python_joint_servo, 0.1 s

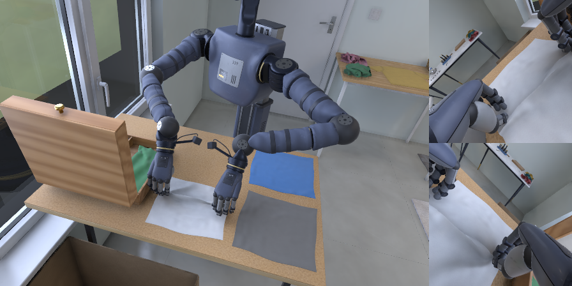R joints 76 -5 -93 62 55 -49 38, 599 180 846, 3 2 -100, 77 64 4, 0, tips 15 35 123, 21 46 124, 4 45 124, -13 47 122, -28 49 109. L joints 71 72 -93 119 33 -65 84, 502 343 839, 3 1 -100, -94 -35 -4, 7, tips 15 -37 124, 21 -56 125, 4 -62 126, -13 -54 122, -27 -55 109. Torso joints 661. Base. Camera 1035 744 1569, -62 -53 -58, -70 71 9
right.servo_j([1.331, -0.079, -1.615, 1.084, 0.967, -0.856, 0.657])
right.gripper.move(0.000)
right.move_thumb(0.015, 0.035, 0.123)
right.move_index(0.021, 0.046, 0.124)
right.move_middle(0.004, 0.045, 0.124)
right.move_ring(-0.013, 0.047, 0.122)
right.move_little(-0.028, 0.049, 0.109)
left.servo_j([1.235, 1.251, -1.626, 2.075, 0.581, -1.143, 1.474])
left.gripper.move(0.007)
left.move_thumb(0.015, -0.037, 0.124)
left.move_index(0.021, -0.056, 0.125)
left.move_middle(0.004, -0.062, 0.126)
left.move_ring(-0.013, -0.054, 0.122)
left.move_little(-0.027, -0.055, 0.109)
torso.move(0.661)
base.move(0.000, 0.000, 0.000)

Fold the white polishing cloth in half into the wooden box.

right.servo_j([1.346, -0.073, -1.604, 1.102, 0.975, -0.875, 0.657])
right.move_thumb(0.016, 0.046, 0.120)
right.move_index(0.020, 0.039, 0.121)
right.move_middle(0.004, 0.043, 0.123)
right.move_little(-0.028, 0.050, 0.109)
left.servo_j([1.255, 1.254, -1.608, 2.087, 0.619, -1.175, 1.463])
left.gripper.move(0.010)
left.move_thumb(0.015, -0.033, 0.124)
left.move_index(0.021, -0.059, 0.125)
left.move_middle(0.004, -0.064, 0.126)
left.move_ring(-0.013, -0.058, 0.122)
left.move_little(-0.028, -0.059, 0.110)
